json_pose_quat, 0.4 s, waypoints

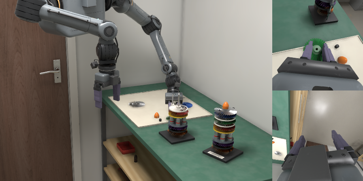R 463 -266 309, 0 0 -100, 0 -100 0, 94. L 386 343 39, 50 -60 -62, -78 -63 -1, 34. Base. Camera 1518 -1387 893, -59 73 -33, 78 63 0
{"right": {"position": [0.463, -0.266, 0.309], "rotation": [0.000, 1.000, 0.000, 0.000], "gripper": 0.094}, "left": {"position": [0.386, 0.343, 0.039], "rotation": [0.181, 0.812, -0.391, 0.394], "gripper": 0.034}, "base": [0.000, 0.000, 0.000]}

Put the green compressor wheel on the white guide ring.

{"right": {"position": [0.464, -0.266, 0.309]}, "left": {"position": [0.386, 0.343, 0.032], "rotation": [0.180, 0.812, -0.391, 0.395], "gripper": 0.000}, "base": [0.000, 0.000, -0.001]}
